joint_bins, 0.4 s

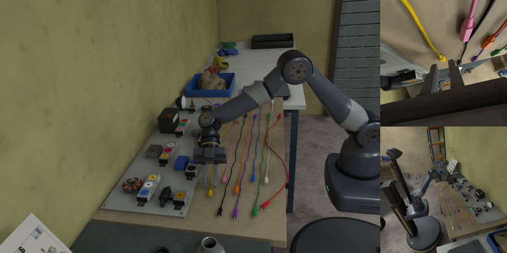R joints -13 51 65 55 70 72, 577 292 33, -10 76 -64, -99 -13 0, 21. Torso joints 392. Base. Camera 372 1089 684, 26 -85 -46, -96 -24 -11

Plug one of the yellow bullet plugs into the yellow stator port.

124 135 125 129 125 126 49 128 128 128 128
